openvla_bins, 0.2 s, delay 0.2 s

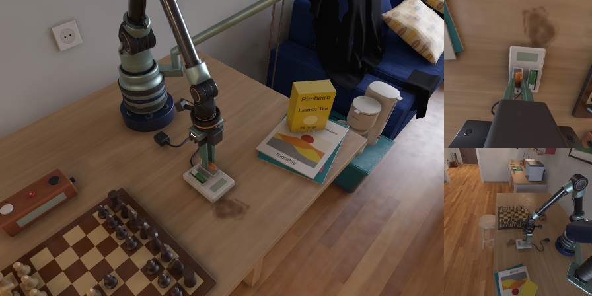R -37 36 855, 1 68 73, -71 52 -48, 12. Camera 710, -1 -68 -73

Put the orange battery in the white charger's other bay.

128 128 129 128 128 128 0
